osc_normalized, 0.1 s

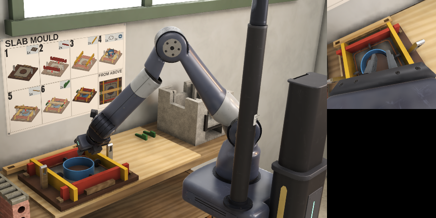R 509 304 116, 69 -16 -71, -18 -98 4, 29. Base. Camera -774 1233 879, 65 -67 -35, -71 -71 4

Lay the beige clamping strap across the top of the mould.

[0.093, 0.011, 0.000, -0.030, -0.005, 0.206, 0.41, 0.000, 0.000, 0.000]
